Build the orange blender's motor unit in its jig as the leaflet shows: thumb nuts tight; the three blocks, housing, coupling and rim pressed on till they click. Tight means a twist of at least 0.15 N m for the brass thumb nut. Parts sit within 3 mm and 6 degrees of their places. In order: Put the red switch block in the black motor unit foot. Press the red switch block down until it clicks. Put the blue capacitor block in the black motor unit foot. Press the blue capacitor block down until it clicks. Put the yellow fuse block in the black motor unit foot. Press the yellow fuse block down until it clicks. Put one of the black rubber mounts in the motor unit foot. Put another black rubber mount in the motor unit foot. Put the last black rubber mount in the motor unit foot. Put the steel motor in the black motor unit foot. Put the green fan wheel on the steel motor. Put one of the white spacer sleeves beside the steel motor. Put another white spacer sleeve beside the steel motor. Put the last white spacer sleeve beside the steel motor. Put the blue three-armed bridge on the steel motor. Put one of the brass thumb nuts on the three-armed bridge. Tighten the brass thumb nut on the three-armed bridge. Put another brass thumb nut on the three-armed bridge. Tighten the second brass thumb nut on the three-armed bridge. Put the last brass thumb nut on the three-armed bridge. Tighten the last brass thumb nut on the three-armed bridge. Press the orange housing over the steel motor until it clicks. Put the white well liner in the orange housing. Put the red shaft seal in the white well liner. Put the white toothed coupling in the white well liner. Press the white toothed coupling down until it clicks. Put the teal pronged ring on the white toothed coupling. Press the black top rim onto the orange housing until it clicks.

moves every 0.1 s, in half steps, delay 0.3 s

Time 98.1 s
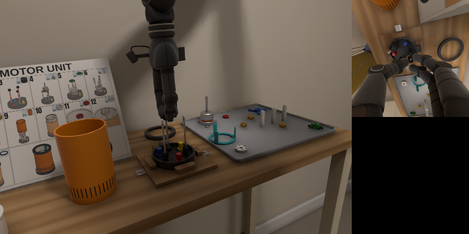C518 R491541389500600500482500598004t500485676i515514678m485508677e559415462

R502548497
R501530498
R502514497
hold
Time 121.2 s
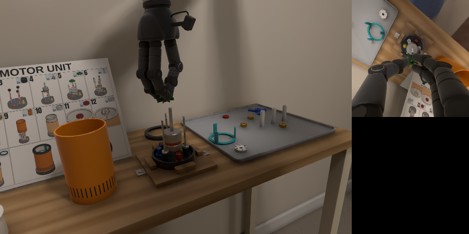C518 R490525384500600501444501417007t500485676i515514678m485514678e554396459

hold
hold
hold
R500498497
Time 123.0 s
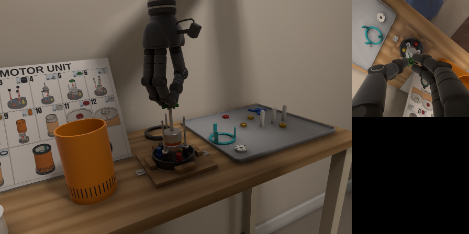C518 R493529382500600500444500417007t500484676i515514677m485513677e554400459

hold
R501506498
R502498497
R498490499
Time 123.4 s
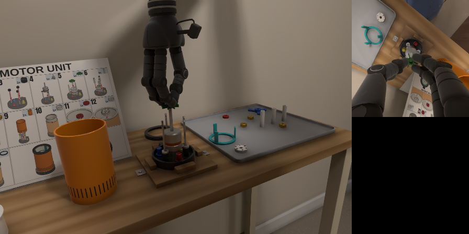C518 R493529382500600500444500417007t500484676i515514677m485513677e555400459

R492482501e501482498
R486476505i500492497
R484476505
R485482507
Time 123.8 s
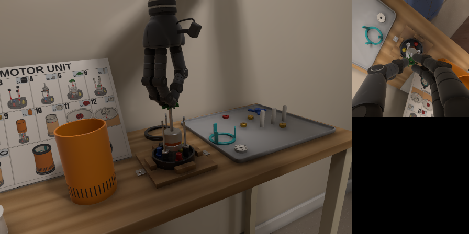C518 R493528383500600500444500417007t500485676i515514678m485514678e555400459

hold
hold
hold
hold
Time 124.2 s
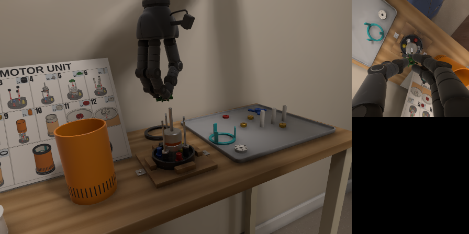C518 R490524385500600500444500417007t500485676i515514678m485514678e555396459

hold
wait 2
R508508489
R517516483
R515518486
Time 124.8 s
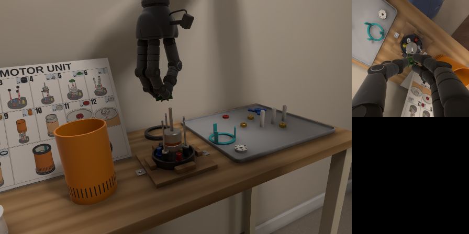C518 R490524385500600500444500417007t500485676i515514678m485514678e555396459

R507518490
R502516494
R500514497
hold
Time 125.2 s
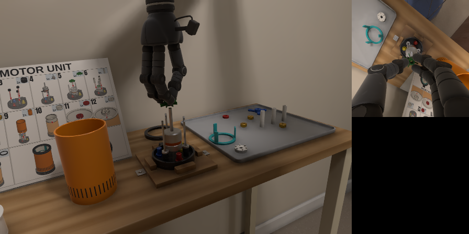C518 R493528383500600500444500417007t500485676i515514678m485514678e554399459

hold
R501502498
R500494497
R494484501
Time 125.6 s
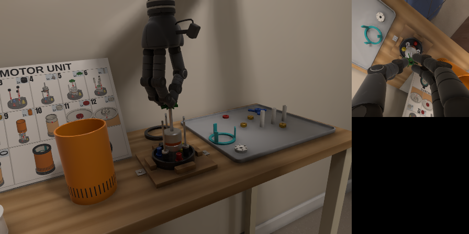C518 R493529382500600500444500417007t500484676i515514678m485513677e554400459

R490478503
R486478505
R484480508e504484501
R488486506e503488500
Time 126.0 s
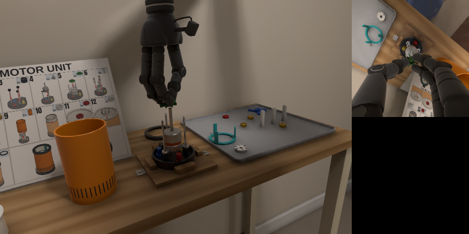C518 R492527383500600500444500417007t500485676i515514678m485514678e554399459

Re503498500
hold
hold
R501498496
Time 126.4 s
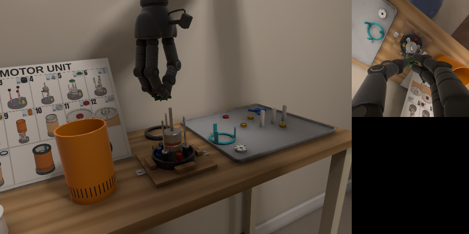C518 R489524385500600500444500417007t500485676i515514678m485514678e554396459

hold
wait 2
R513506489
R523516482
R522520484
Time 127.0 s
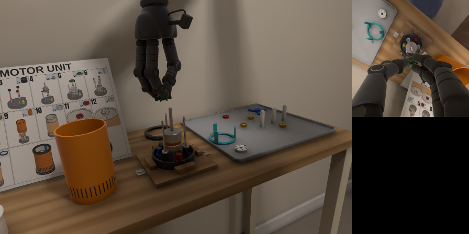C518 R490524385500600500444500417007t500485676i515514678m485514678e554396459

R513518489
R505516494
R501514496
R500510497
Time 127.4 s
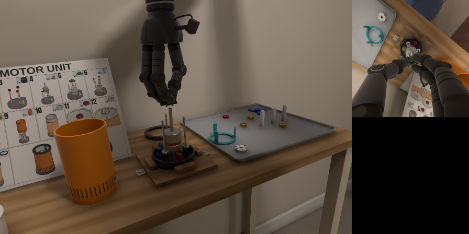C518 R493527383500600500444500417007t500485676i515514678m485514678e554399459

hold
hold
hold
R500514497
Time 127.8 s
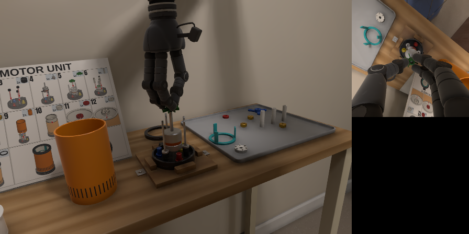C518 R494531382500600500444500417007t500485676i515514678m485514678e554402459

R500532497e497524500
R502546497e496534499
R502550497e497536500
R501540498
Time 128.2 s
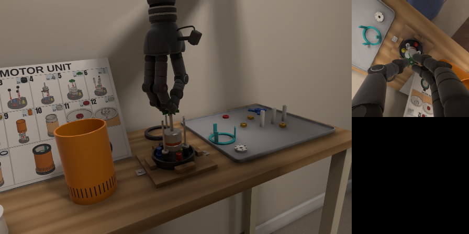C518 R494533382500600500444500417007t500485676i515514678m485514678e554403459

R501526498
R502514497
hold
hold
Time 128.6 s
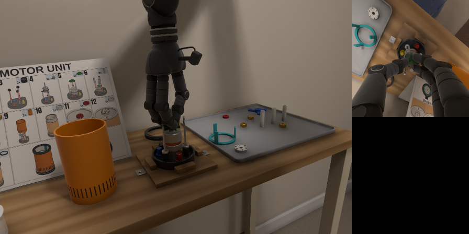C518 R493543382501600500444500417007t500485676i515514678m485514678e552409459

Rt500508497i500494498m500495498
Rt500502499i500499499m500500499
Rt500495500i500505500m500505500
Rt500493500i500507500m500507501
Rt500492501i500508501m500508502
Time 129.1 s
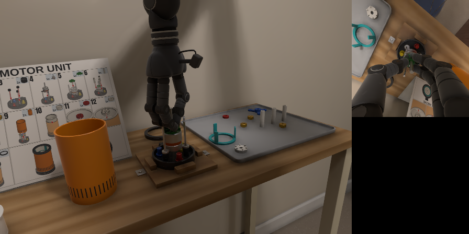C518 R494544382500600500444500417007t500485676i515514678m485514677e552411459

Ri500506501m500507502
Rt500496501i500505501
Rt500499500i500504501m500506502
Rt500501500m500507502
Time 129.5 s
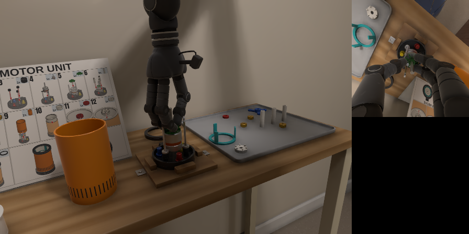C518 R494544382500600500444500417017t500479676i515519677m485518677e552411459

hold
Rm500507502
Rm500507502
Rm500507502
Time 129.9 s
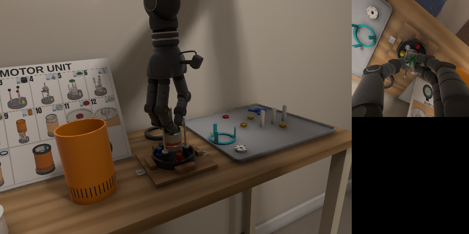C518 R494544382500600500443500417021t500477677i515522678m485519677e552411459

R499490494i500502501m500507502
R499472494m500507502
R498448496
R500426497i500499500m500499500
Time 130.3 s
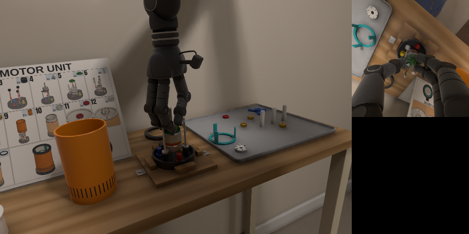C518 R494544382500600500444500417022t500477677i515522678m485521678e552411459

R514424505500496500500t500502499i500497499m500496498e532442511
R539440521500488500500t500505498i500495498m500493497
R562468537500480500500t500502499i500498499m500497499
R578498546500476500500t500504499i500497499m500496499
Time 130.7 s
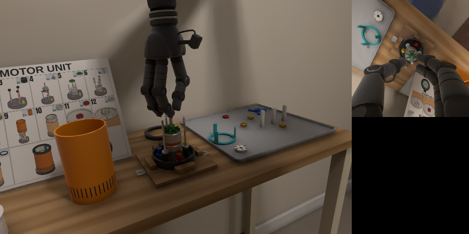C518 R494532382500600500444500417025t500477677i515523679m485526679e554404459

R584516551501474498500t500506498i500495499m500495499e598508531
R584520551500472497500t500507497i500494498m500494498e602508527
R583520550500472497500t500496502i500502501m500501501
R585520546500472500500
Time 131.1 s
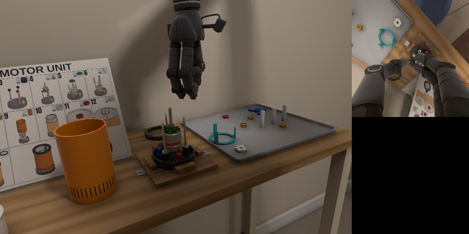C518 R509527392499600500458500409016t500481675i515519677m485520677e570398465

R584520548500472500500
R585520549501474498500e623516510
R584520551503474500500t500499500e625510504
R584518551501472498500e627510498
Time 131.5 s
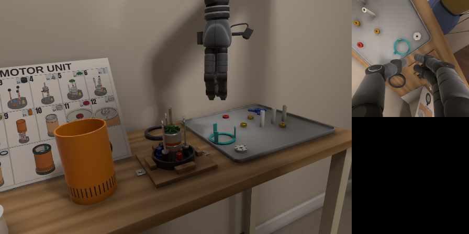C518 R527532404500600500478499402017t500480676i515519678m485519678e594400471

R584518551501472498500e627514491
R585522549500474500500e633518483
R585520549500474500500e631520476
R584518551502472501500e628520469
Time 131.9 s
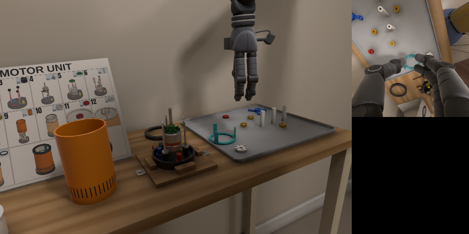C518 R546537416500600500500500400019t500479677i515520678m485520678e622403471

R583520550503472500500e623518466
R583518550501474498500e622520457
R579518547500474500500e623532453
R574518541500476500500e619546445
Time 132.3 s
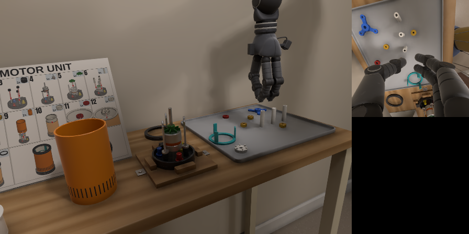C518 R565543428499600500521500402019t500479677i515520678m485520678e650407466

R561510534503480500500e590532454
R544510524503486500500
R522504514501492498500
R506500505
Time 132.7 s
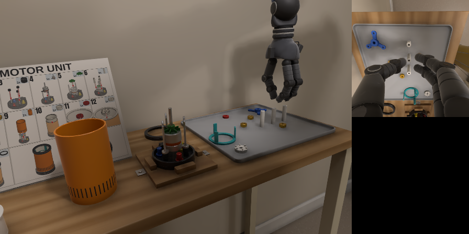C518 R582547439499600500539500408019t500479677i515520678m485520678e676413456

hold
hold
hold
hold
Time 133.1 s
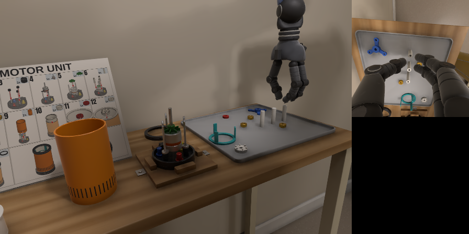C518 R587548442500600500544500410019t500479677i515520678m485520678e683416452

hold
hold
hold
hold
R500516497
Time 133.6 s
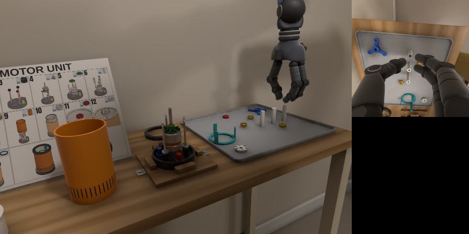C518 R587548442500600500544500410019t500479677i515520678m485520678e684416452

R500534500
R500536500
R500526497e504518498
R501514496
hold
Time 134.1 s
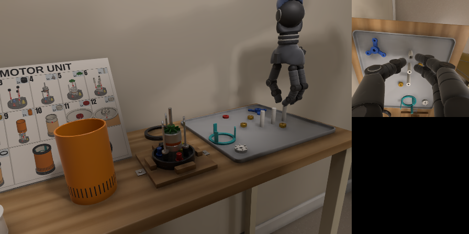C518 R587552442500600500544500410019t500479677i515520678m485520678e682417453

hold
Rt500504500i500496500m500496500
Rt500505500i500495500
Rt500505500m500495500
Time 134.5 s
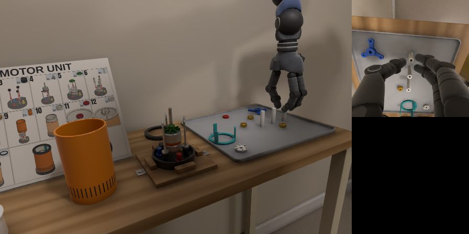C518 R587557442500600500544500410019t500479677i515520678m485520678e681419454

Rt500505500i500495500m500495500
Rt500505500i500495500m500495500
Rt500505500i500495500m500495500
Rt500499500i500500499m500495500
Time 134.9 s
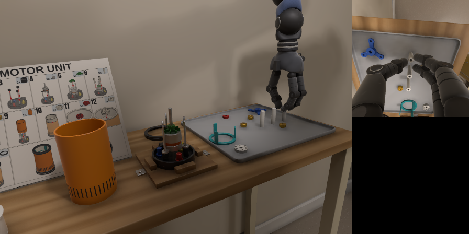C518 R587557442500600500544500410011t500483677i515516678m485516678e681419454

Ri500500499m500495500
Rt500503499i500497499m500500499
Rt500506498i500496499m500500499
hold
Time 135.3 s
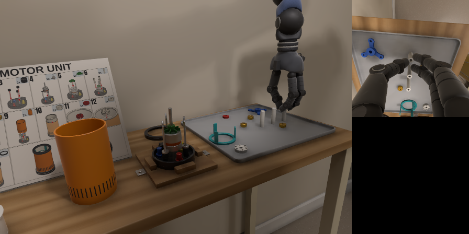C518 R587556442500600500544500410004t500486677i515514679m485511678e681419454

Ri500495499
hold
Rt500503499
hold
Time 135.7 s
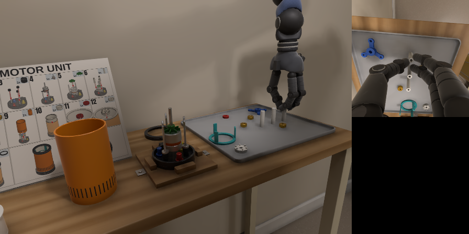C518 R587557442500600500544500410002t500487677i515515678m485509677e681419454

hold
R500480497
R500460497
R501446496
R495438494
R476432482
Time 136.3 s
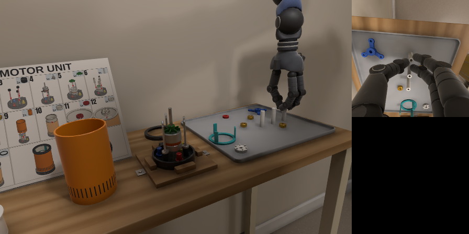C518 R587555442500600500544500410003t500487677i515514679m485509677e682419453

R453432469500498500500
R431448452e431484537
R415468441e399484551
R409476439498498499500e388488550
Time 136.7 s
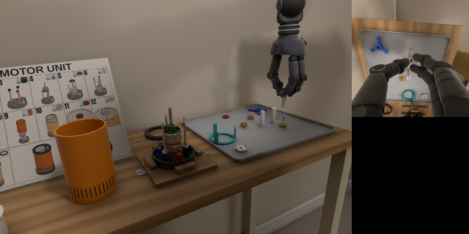C518 R585542441500600500544501410002t500487677i515514679m485509677e684416452

R411476438498496499500e386490546
R412474437e380490539
R414474435500498500500e378492533
R412476437e375490526
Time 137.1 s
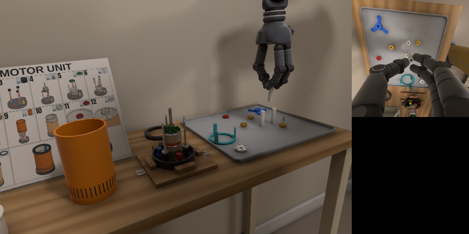C518 R568534429500600500545501411002t500487677i515514679m485509677e663413462

R411476438500498500500e377486520
R411476438e376488511
R412476437499496502500e382490503
R412474437e382484496
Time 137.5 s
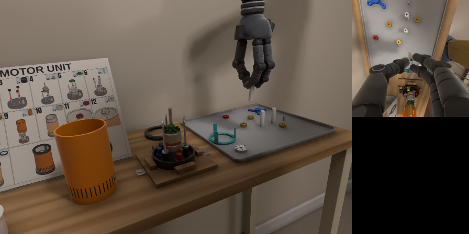C518 R548529416500600501547500411002t500487677i515514679m485509677e633410470

R414476438
R413476440500498500500e385486486
R415478441e383456477
R415476441499498502500e389446469
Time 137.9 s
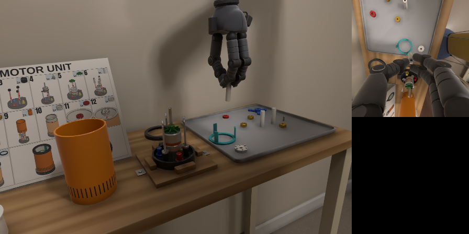C518 R529524402500600501548500413002t500487677i515514679m485509677e602406472

R414474438499496502500e392436462
R412474437e394444456
R413478440e406470456
R421490445500498500500
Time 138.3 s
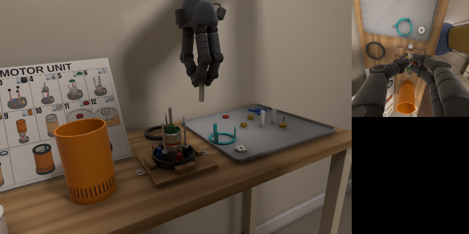C518 R509519389500600500550500413002t500487677i515514679m485509677e573398466

R435506453
R461522472
R487532488
R501522496
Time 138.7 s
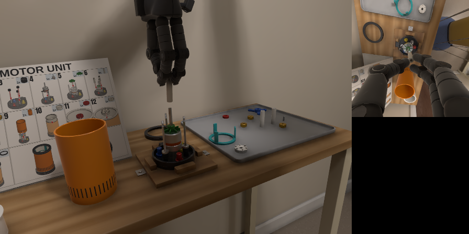C518 R492515378500600500551500414002t500487677i515514679m485509677e549389455

R502506497
hold
hold
hold
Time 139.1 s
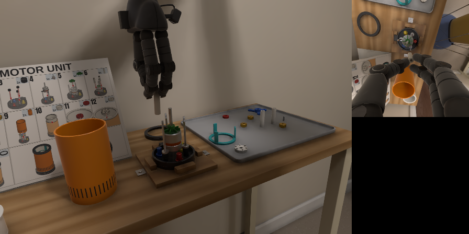C518 R485521373501600500551500414002t500487677i515514679m485509677e543394453

hold
hold
hold
hold
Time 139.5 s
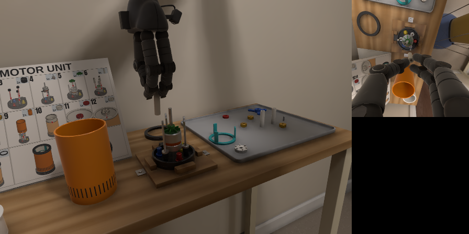C518 R485521373500600500552500414002t500487677i515514679m485509677e543394453

R506506499
R512516501
R512518501
R507514500
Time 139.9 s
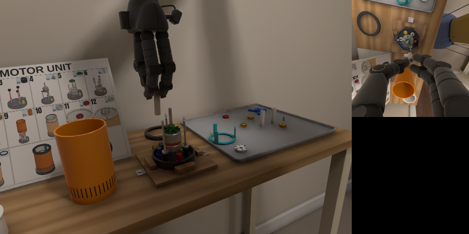C518 R485521373500600500552500414002t500487677i515514679m485509677e543394453

R503512500
R500510497e502506501
R501504496
hold
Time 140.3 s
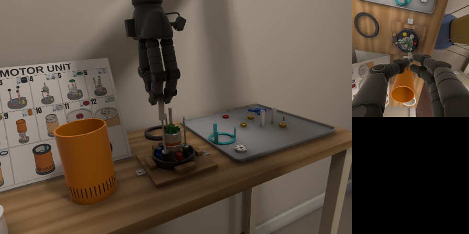C518 R487525374500600500552500414002t500487677i515514679m485509677e544397454

hold
hold
R498512499
R496528499
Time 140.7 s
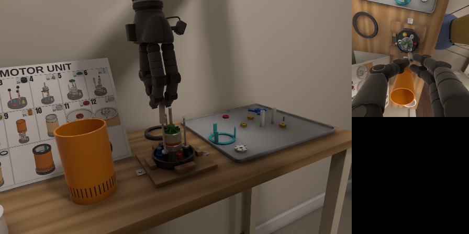C518 R487527374500600500551500414002t500487677i515514679m485509677e544398454

R496542499
R497550498
R498552496
R501550496e497538500
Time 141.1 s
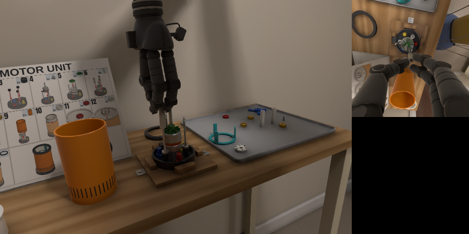C518 R487530374500600500552500414002t500487677i515514679m485509677e543400454

R501538498
R501524496
R500510497
hold
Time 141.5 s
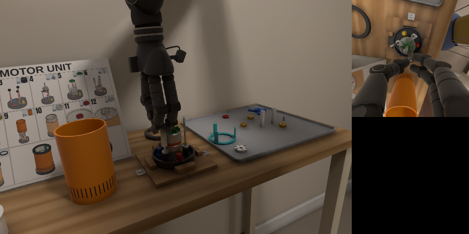C518 R486543374501600500551500414002t500487677i515514679m485509677e541409453

hold
hold
Rt500501500i500497499
Rt500499500i500499500
Rt500498500i500502500m500502500
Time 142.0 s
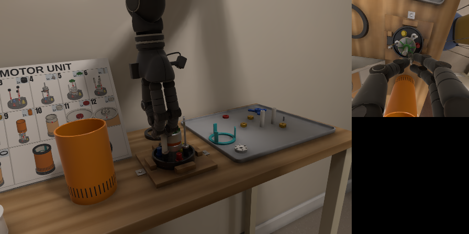C518 R486545374500600500551500414002t500487677i515514679m485509677e541412453

Rt500497500i500503500m500503500
Rt500496500i500504500m500505500
Rt500494500i500506500m500508501
Ri500504500m500507501
Ri500502499m500506501
hold
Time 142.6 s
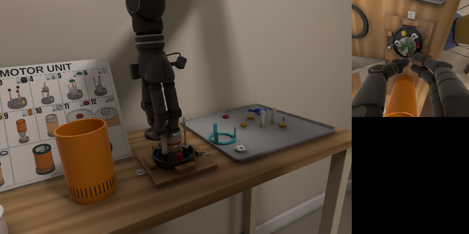C518 R486545374500600500551500414008t500484677i515517679m485512677e541412453

hold
hold
hold
R500480497
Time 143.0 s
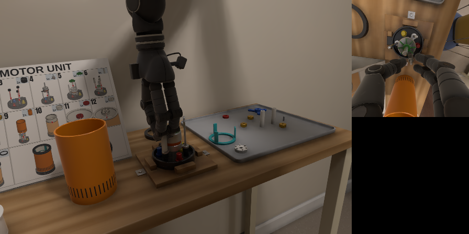C518 R486545374500600500551500414018t500479677i515520678m485519678e541412453

R500458497
R500434497e510454503
R504420498e519440508
R522426511500506500500e538446515
R542444528500512500500
